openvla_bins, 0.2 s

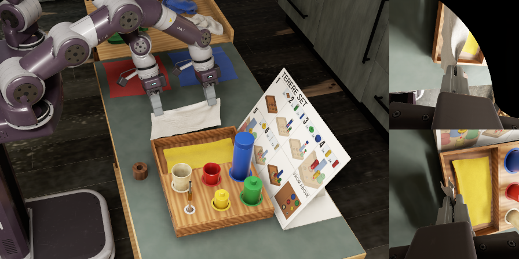R 54 -95 1545, 20 83 52, 28 46 -84, 7. L -116 -58 1503, 20 89 42, 27 36 -89, 2. Base. Camera 1158, 2 -73 -68

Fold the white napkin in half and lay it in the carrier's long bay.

137 140 117 117 130 125 12 137 140 117 118 130 125 0 128 128 128
